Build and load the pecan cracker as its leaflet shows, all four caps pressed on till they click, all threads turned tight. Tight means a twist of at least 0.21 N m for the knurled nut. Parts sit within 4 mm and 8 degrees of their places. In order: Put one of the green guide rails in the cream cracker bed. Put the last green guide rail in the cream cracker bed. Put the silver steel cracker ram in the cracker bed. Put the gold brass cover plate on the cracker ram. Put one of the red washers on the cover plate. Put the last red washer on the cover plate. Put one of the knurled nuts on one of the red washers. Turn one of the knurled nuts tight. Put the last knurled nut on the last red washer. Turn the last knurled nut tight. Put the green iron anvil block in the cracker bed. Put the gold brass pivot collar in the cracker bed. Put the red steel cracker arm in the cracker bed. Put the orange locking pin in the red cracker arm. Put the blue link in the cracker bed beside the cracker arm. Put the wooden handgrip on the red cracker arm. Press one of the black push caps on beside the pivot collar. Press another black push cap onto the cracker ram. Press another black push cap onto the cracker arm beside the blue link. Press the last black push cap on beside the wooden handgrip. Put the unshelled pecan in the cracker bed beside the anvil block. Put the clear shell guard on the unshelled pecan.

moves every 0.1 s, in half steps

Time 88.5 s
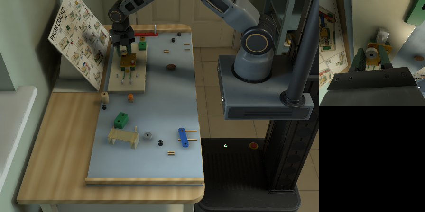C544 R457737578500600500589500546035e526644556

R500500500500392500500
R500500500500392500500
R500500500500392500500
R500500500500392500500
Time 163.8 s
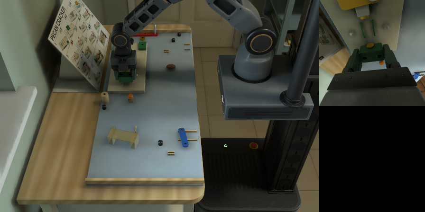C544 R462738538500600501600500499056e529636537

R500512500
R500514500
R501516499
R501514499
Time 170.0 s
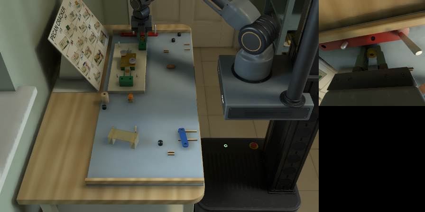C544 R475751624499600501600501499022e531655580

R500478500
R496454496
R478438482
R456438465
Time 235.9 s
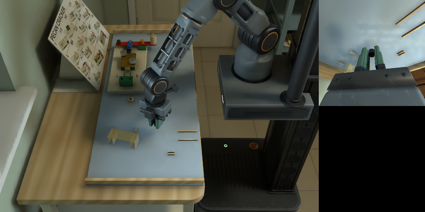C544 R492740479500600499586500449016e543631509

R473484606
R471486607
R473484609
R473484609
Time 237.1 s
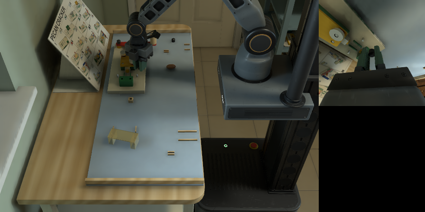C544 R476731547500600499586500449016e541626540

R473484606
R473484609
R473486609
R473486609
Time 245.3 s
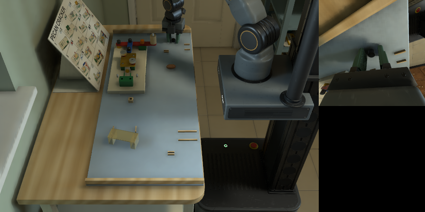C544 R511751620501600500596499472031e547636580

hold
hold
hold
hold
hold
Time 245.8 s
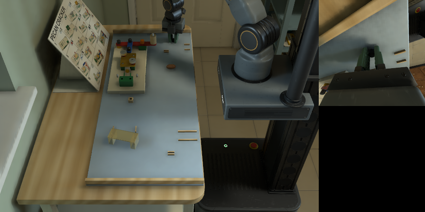C544 R511751620501600500596499472016e547636580

R494476497500502500500
R488452492500508500500
R472436480500520500500
R459436470500530500500
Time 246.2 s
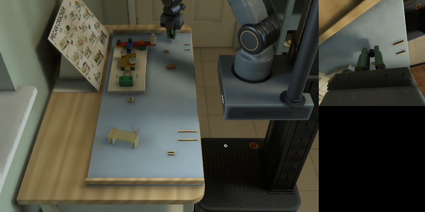C544 R509743618501600500594500466016e549632576

R449434464500536500500
R448436462500538500500
R448436462499540501500
R449440464499540501500
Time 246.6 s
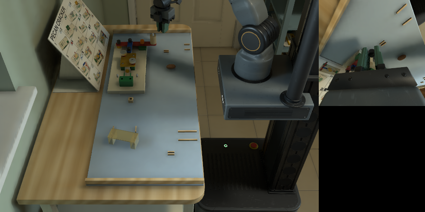C544 R498729610500600500581500442016e549628568

R451452465500538500500
R455472469500532500500
R468504479500522500500
R483526486500514500500
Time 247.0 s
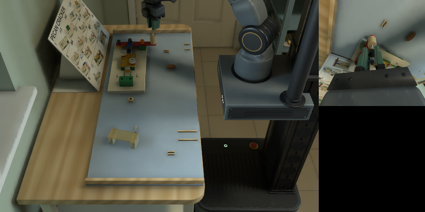C544 R489723604500600500566500424016e547627564

R494526495
hold
hold
hold
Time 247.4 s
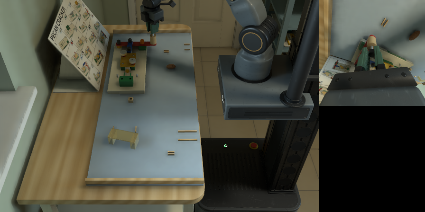C544 R488726603500600500563500423016e546628564

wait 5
R497504500
R497510500
R500514500
R500514500
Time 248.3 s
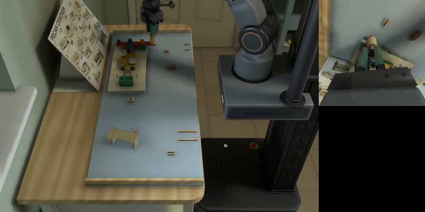C544 R488728603500600500563500423016e545629565

R500516500
R500518500
R500518500
R500512500
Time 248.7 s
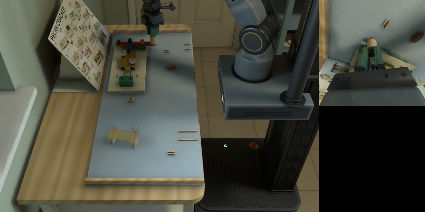C544 R488731603500600500563500423016e544630566

R499512499
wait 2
R499508499
R499502499
R499498499
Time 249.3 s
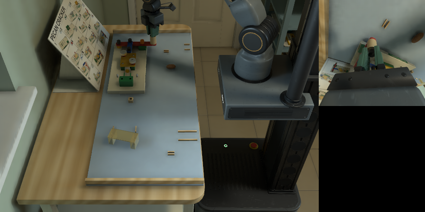C544 R488731603500600500563500423016e544630566

R500494500
hold
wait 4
R500498500500500500510
hold
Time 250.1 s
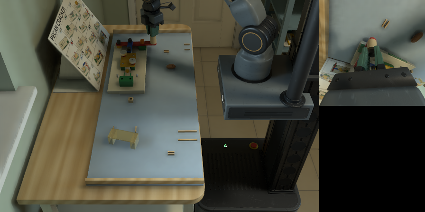C544 R488730603501600500563500423016e544630565

hold
hold
hold
hold
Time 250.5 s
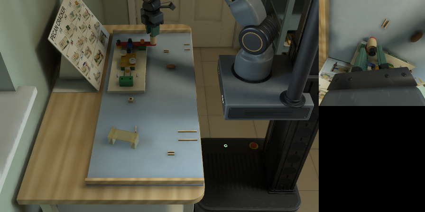C544 R488730603501600500563500423026e544630565

hold
hold
R500478500500500500508
R500456497500502500500
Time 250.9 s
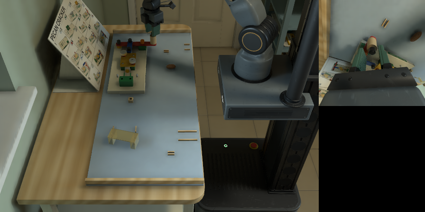C544 R488727603501600500563500423034e545629565

R509446481501510501500
R520458464500520500500
R529490448500528500500
R536524438500536500500
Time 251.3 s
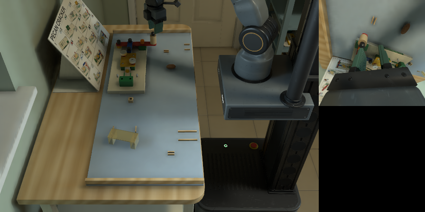C544 R493722595500600501550501414034e551623559

R539544432500538500500
R540546433499538501500
R540548433499538501500
R539548435499538499500
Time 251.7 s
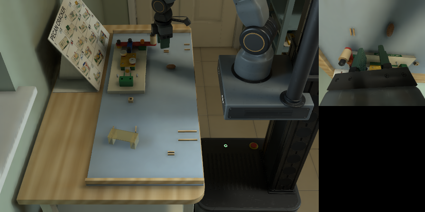C544 R501732581500600500524500403034e553621555

R536550435499536499500
R533548441500534500500
R527544457500526500500
R519538471500516500500
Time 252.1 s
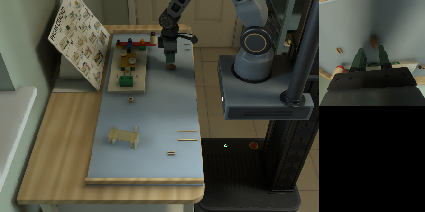C544 R507742570500600500503500400034e551621552

R508524486500508500500
R503508494
hold
hold
hold
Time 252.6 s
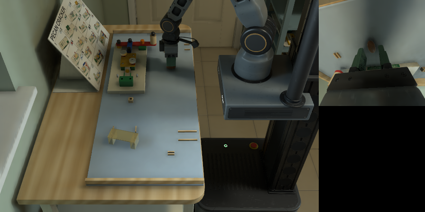C544 R508744568500600500500500400034e549622552

R500506500499496501500
R500514500499490501500
R500518500
R499518501
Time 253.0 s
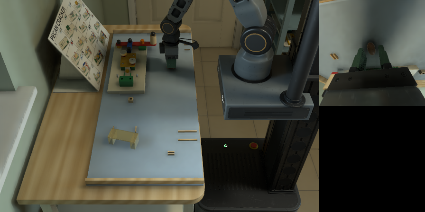C544 R508746568499600500505500400034e548623553

R500514500
R501512501
R500512500
R500512500
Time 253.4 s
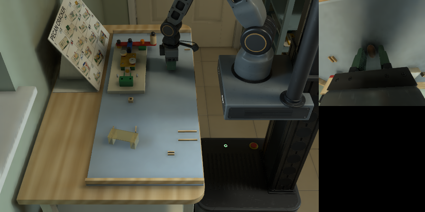C544 R507749569499600500505500400034e545625554

R500508500
hold
R500500500
R500500500500500500466
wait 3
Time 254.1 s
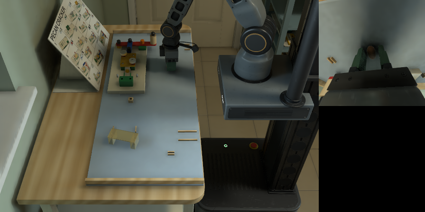C544 R508750569499600500505500400033e545625554

hold
hold
hold
hold
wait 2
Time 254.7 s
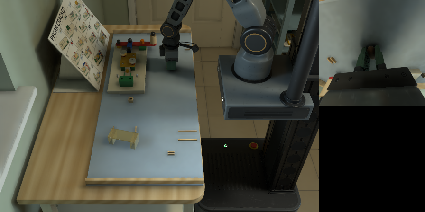C544 R508750569499600500505500400018e545625554

R499478499
R494454497500494500500
R474442490500474500500
R451446479500454500500
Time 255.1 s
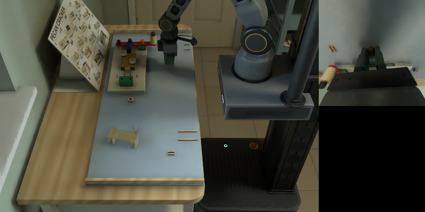C544 R504741567499600500517500401018e549622551

R434458471501440499500
R428470469500432500500
R425478469499430499500
R425478469499428499500
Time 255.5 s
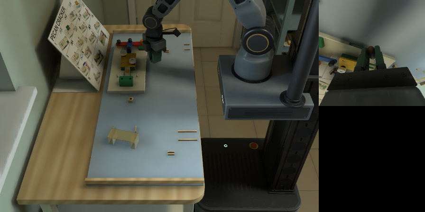C544 R489734561500600500562500421018e546623547

R425480469500430500500
R425480469499430501500
R425480469499430501500
R428484469499430501500
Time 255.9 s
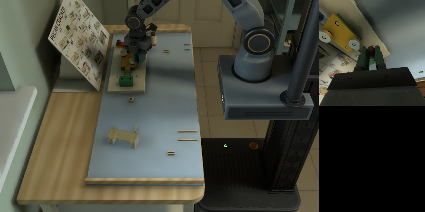C544 R473730554500600500593500462018e540627545

R432496470500434500500
R440512474500442500500
R458528483499460501500
R478536491499478501500
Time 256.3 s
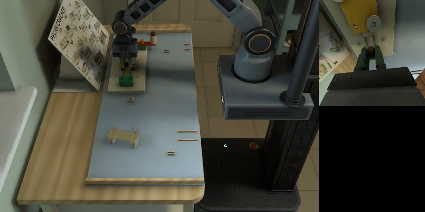C544 R463733549500600500600500497018e532634543

R491526497
hold
hold
hold
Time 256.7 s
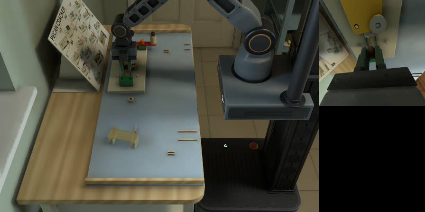C544 R462735549500600500600500499018e530636543

hold
R501508501
R501516501
R501520501
R501518501
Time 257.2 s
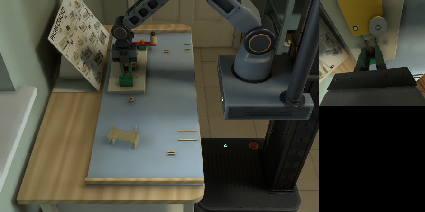C544 R462738549500600500600500499018e529637543

R501518501
R499518501
R500518500
R500518500
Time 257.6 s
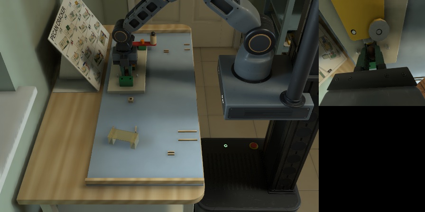C544 R462742550500600500600500499018e527639543

R500516500
R500512500
R500506500
hold
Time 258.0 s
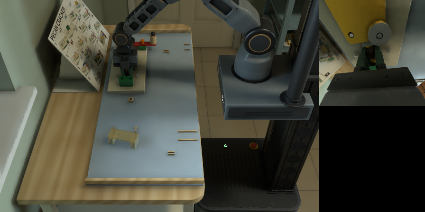C544 R462745550500600500600500499018e526640543

hold
hold
R500500500499500501510
R500500500499500501509
R500500500500500500500
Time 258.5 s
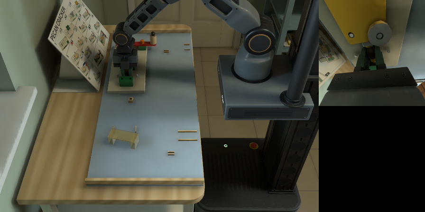C544 R462745550499600499600501499018e526640543

hold
hold
hold
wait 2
R500478500
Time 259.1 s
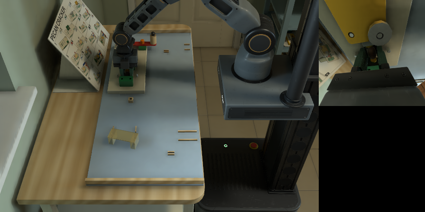C544 R462745550500600499600500499027e526640543

R500456500500500500531
R501430496500498500500
R501422487500494500500
R500434459500482500500
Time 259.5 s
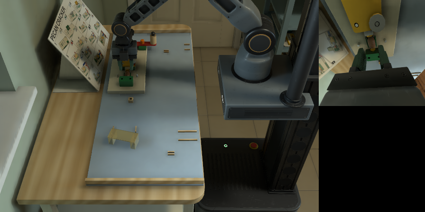C544 R462732548499600499600501501038e531634542

R502462431500470500500
R503488415501462499500
R504502414501462499500
R504510414500462500500
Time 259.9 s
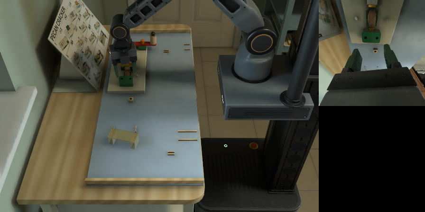C544 R463727532500600500597500525058e533632535

R501510414499462501500
R503510415500462500500
R503510415499462499500
R504512414499462499500
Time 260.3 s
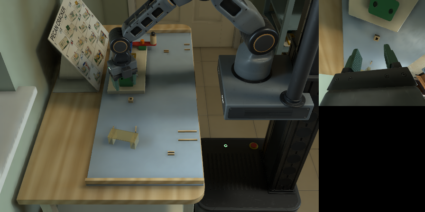C544 R463730514500600500586500551058e532634527

R503512415500462500500
R503510415500462500500
R503510415500462500500
R503510415499462501500
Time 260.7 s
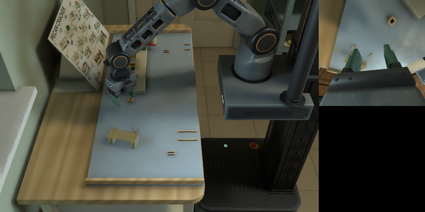C544 R463732496500600501569499573058e531637519

R503510415499462501500
R504510414500462500500
R503512415500464500500
R503514421499466499500
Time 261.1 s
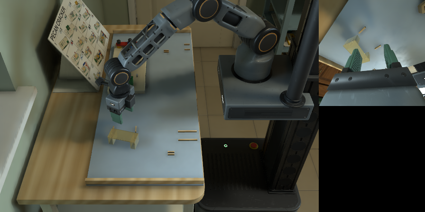C544 R464734478500600501546499589058e530643510

R502514428499468499500
R501518443499474501500
R501522460499482501500
R502516480
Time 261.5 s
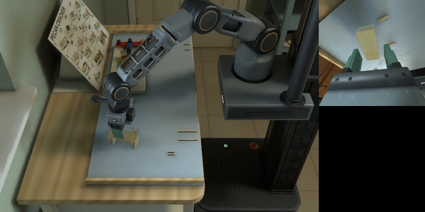C544 R464738466500600500528500596058e529649503

R500506494500498500500
hold
hold
hold
R500506500
